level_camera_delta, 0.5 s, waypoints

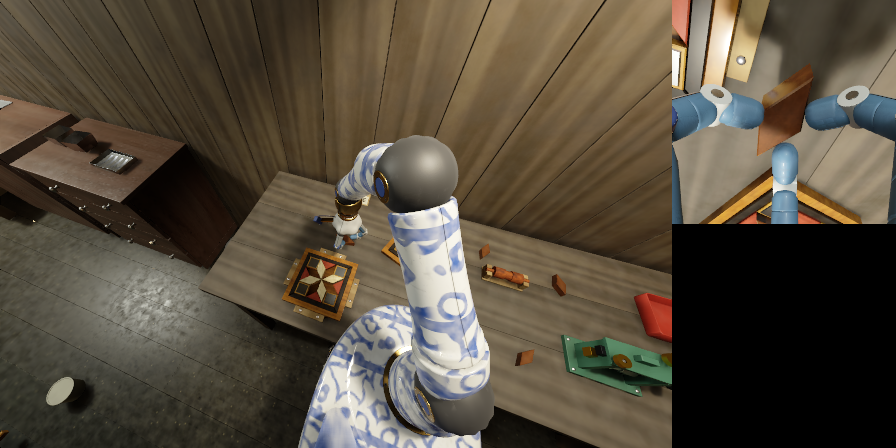R 34 707 413, 0 100 1, 50 -1 87, 29, tips 0 -23 132, 20 12 132, -19 12 132. Base. Camera 1583, 0 83 56, 100 0 0

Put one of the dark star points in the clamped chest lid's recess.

R455505370499522500497t500501500i500499500m501499499 B500500500
